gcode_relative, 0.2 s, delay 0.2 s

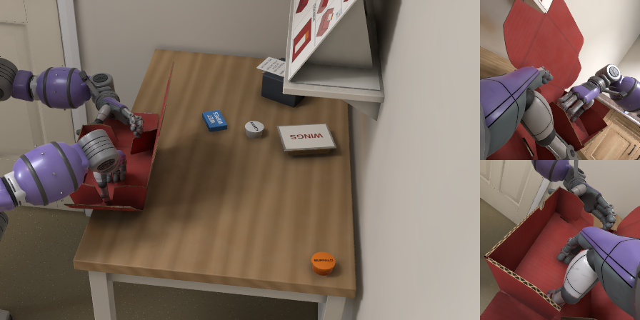R 516 -58 797, 1 1 -100, -6 100 1, 56, tips 13 11 124, 20 81 125, 4 83 125, -13 85 122. L 477 80 846, -15 -97 -21, -92 22 -32, 96, tips 17 37 106, 21 -129 107, 6 -131 108, -6 -130 105. Base. Camera 898 -1270 1892, -5 78 -63, 99 9 4

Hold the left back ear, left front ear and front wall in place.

T1 G91 G1 X0.0 Y0.0 Z0.0 A0.0 B0.0 C0.0 S58.4
T2 G91 G1 X-4.9 Y1.6 Z-1.6 A0.0 B0.3 C-0.9 S96.0
T2 M100 (thumb) -1.9 -0.3 -0.4
T2 M100 (ring) -1.3 0.3 -0.3
